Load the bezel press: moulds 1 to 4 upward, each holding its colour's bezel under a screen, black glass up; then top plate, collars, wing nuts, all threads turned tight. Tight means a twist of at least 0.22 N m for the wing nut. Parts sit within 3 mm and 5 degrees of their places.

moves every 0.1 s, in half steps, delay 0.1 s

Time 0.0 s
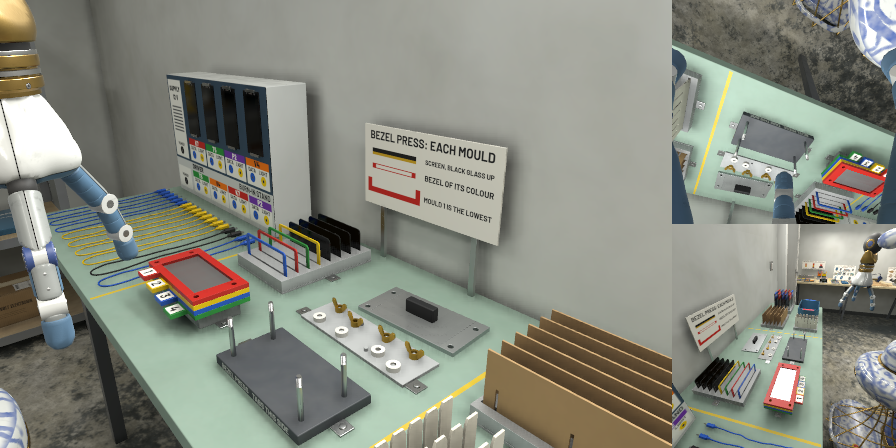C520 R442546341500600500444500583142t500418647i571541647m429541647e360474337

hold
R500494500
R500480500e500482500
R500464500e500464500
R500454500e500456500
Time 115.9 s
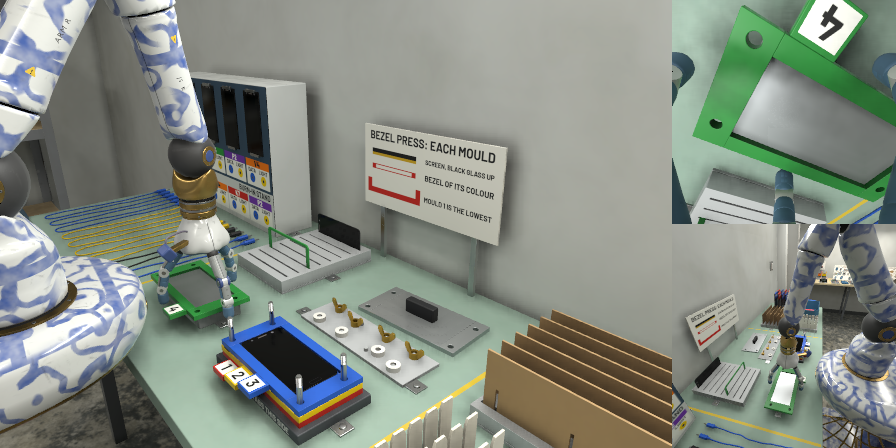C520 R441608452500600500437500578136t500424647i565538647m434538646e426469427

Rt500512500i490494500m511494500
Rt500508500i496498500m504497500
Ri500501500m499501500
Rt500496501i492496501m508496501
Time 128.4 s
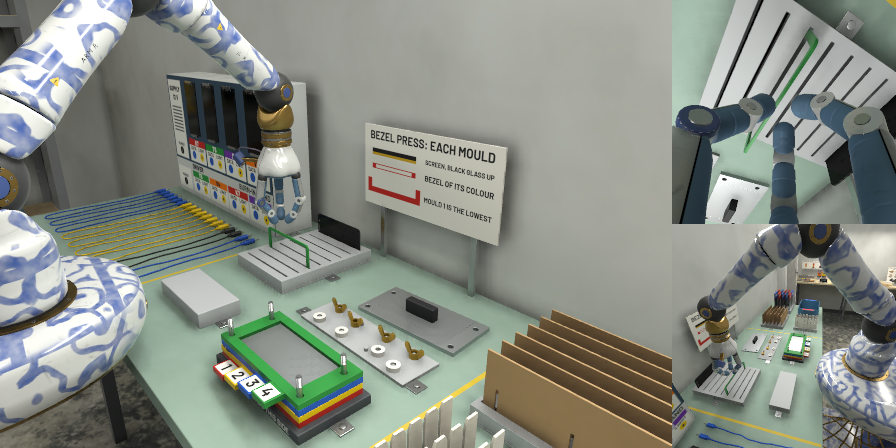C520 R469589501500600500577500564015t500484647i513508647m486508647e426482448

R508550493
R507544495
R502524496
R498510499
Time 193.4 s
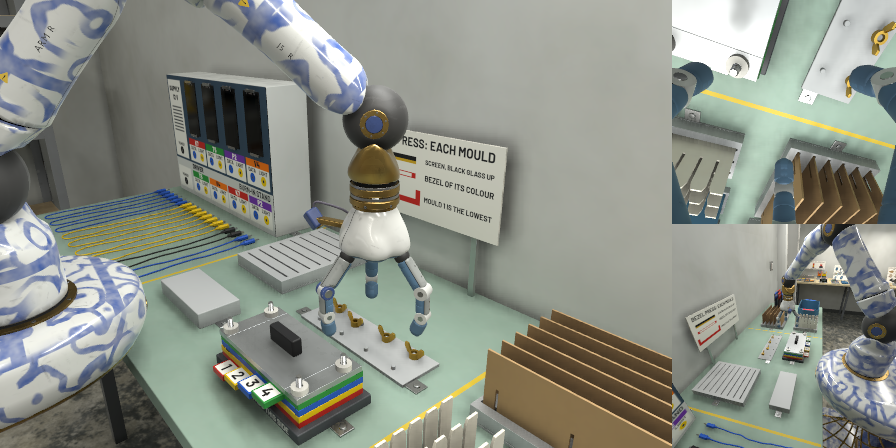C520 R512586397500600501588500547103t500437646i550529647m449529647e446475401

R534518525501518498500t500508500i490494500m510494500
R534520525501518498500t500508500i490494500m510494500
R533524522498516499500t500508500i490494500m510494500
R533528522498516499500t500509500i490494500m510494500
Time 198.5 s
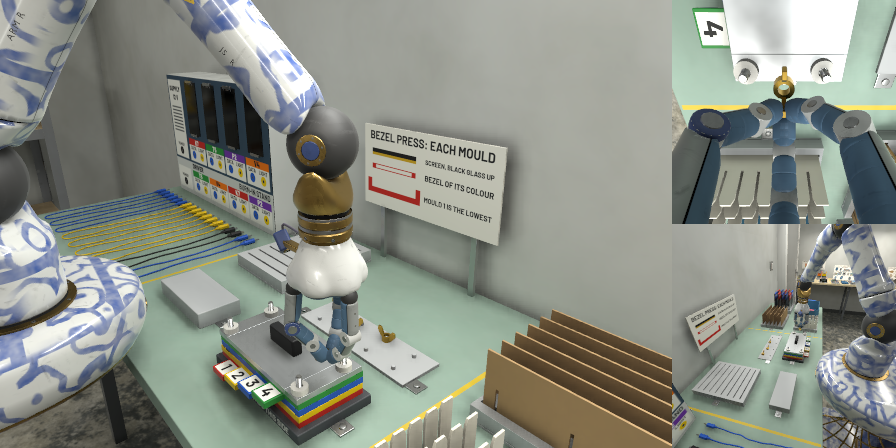C520 R496589379500600500599499517000t500491646i507504646m495503645e439470395

R491500491
Rt500505497
Rm504498498
hold
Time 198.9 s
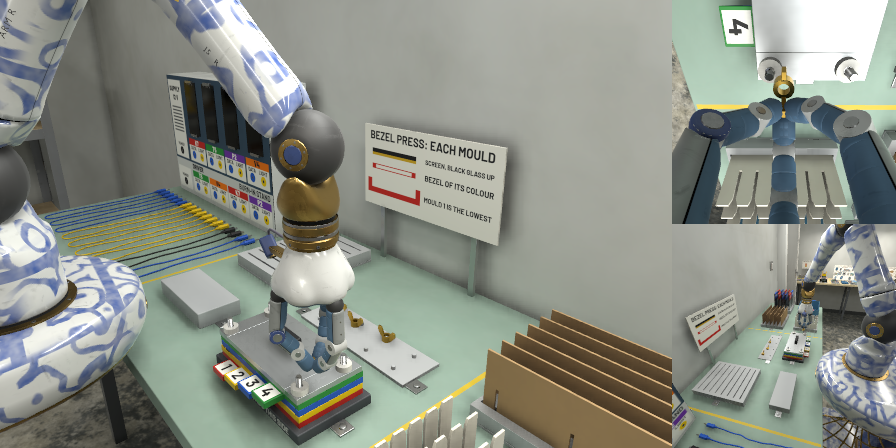C520 R493589376500600500599500517000t500491646i508504646m495503646e438469394

hold
R492502494501500498500
R485504490
R487504491
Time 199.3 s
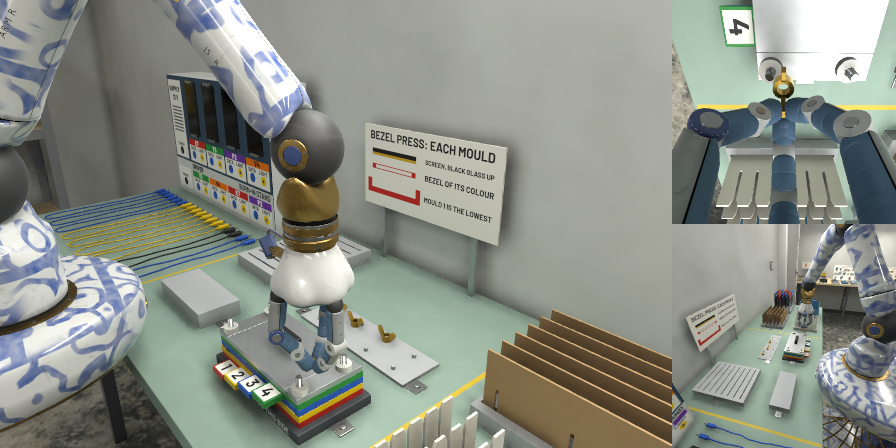C520 R493590376500600500599500517000t500491646i508504646m495503646e438469394

R494506494
R498506499
R500506500
R500510500
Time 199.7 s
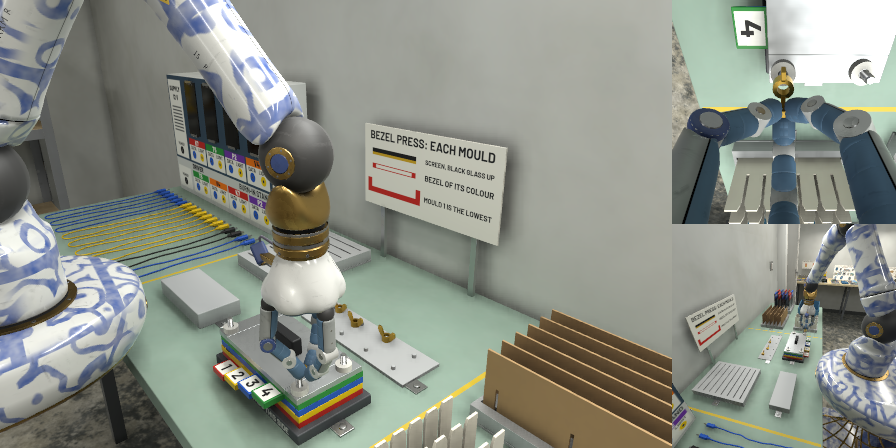C520 R491591374501600501599499517000t500491646i508504646m495503646e438469393

R499512502
R497512501
R497510501
R499506502
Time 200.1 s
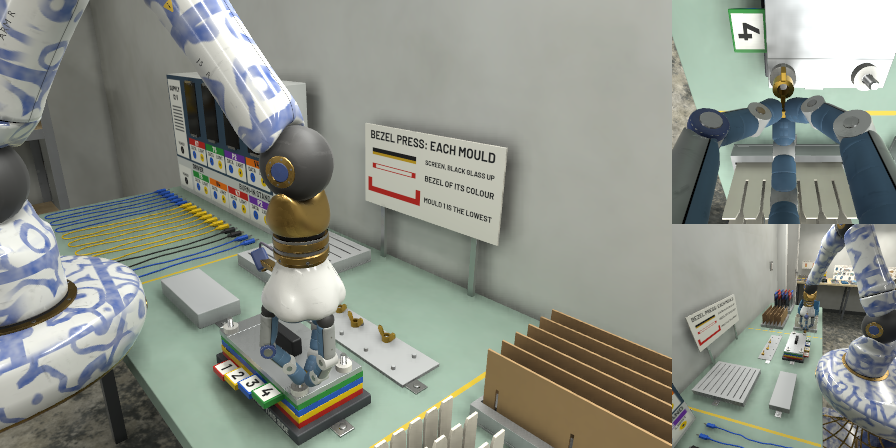C520 R491593375501600501599499517000t500491646i508504646m495503646e439470393

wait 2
R500500500t500505498i495495497m502499499
Rt500502499i498498499m501500499
Rt500499500i501500500m499500500
Rt500499500i501501500m499501500
Rt500498500i502501500m498501500
Rt500497500i502501500m498501500
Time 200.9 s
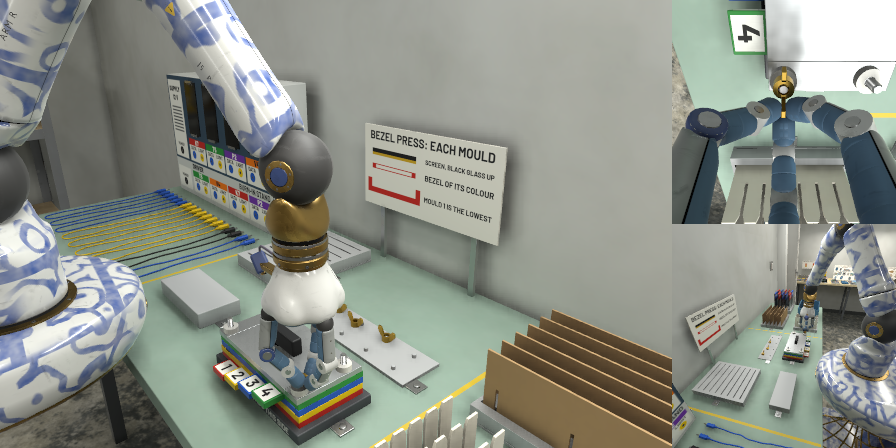C520 R491594375501600501599499517003t500489646i509505647m494504646e440470393

Rt500495500i505502500m495503500
Ri504502500m494504500
Ri503502500
hold
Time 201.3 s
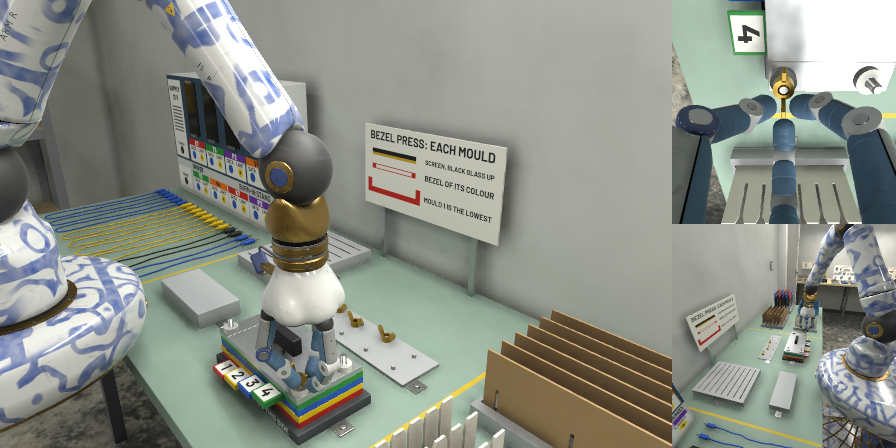C520 R491594375501600501599499517013t500484646i513507646m489507646e440470393

R503496504m498501501e500500509
R518480526
R534468552
R547478573t500502500
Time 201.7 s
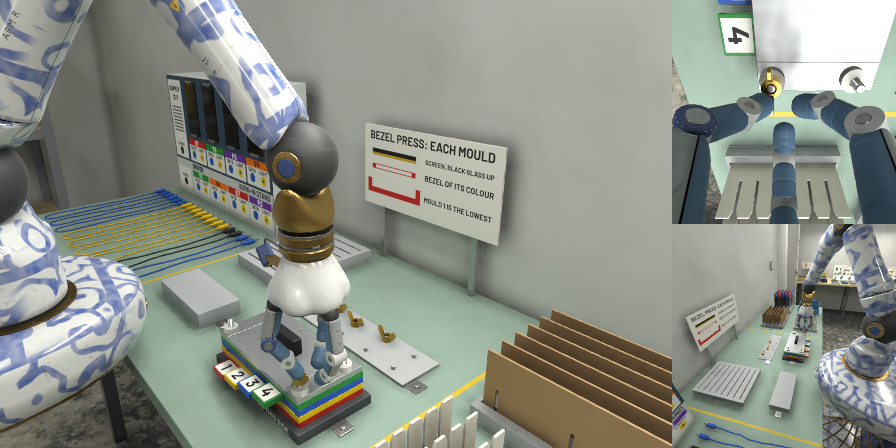C520 R493591378501600501599499517016t500483647i514508646m486508647e439470395

R553498583
R555518584
R553532583
R552538582
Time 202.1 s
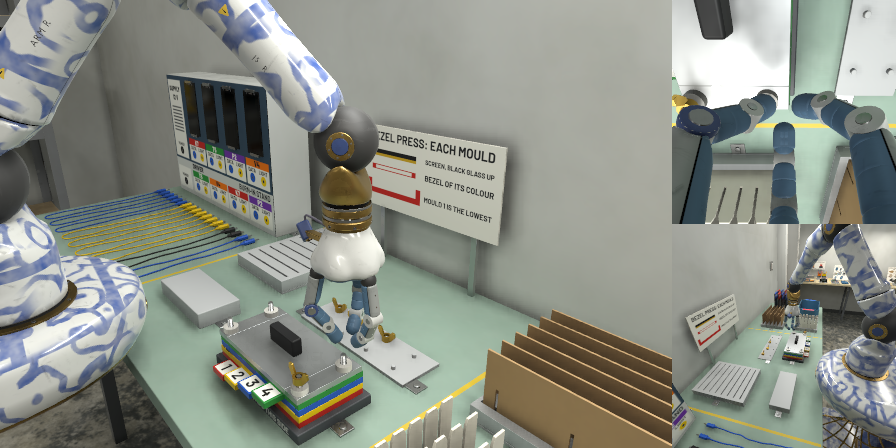C520 R505592396500600500599500517016t500484647i514508647m486508647e444473403

R552540582
R553540580
R550538576500500500500
R539530559
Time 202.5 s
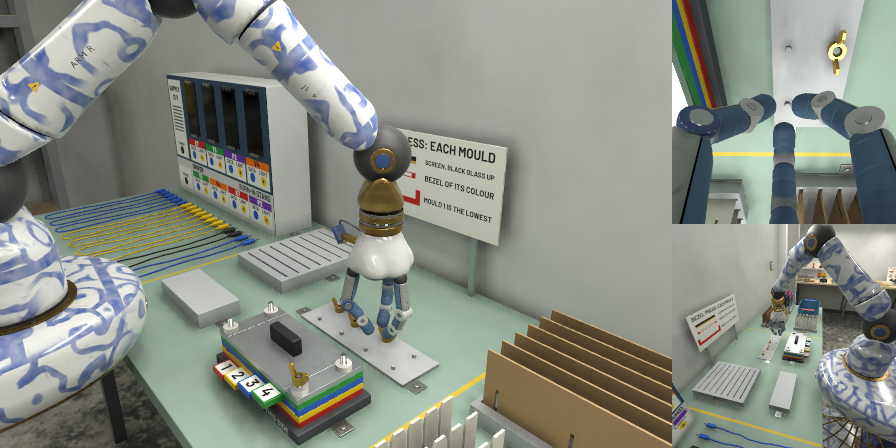C520 R516601413500600500599500517016t500484647i514508647m486508647e453484412

R524520540
R514510521
R507504508
R503502504
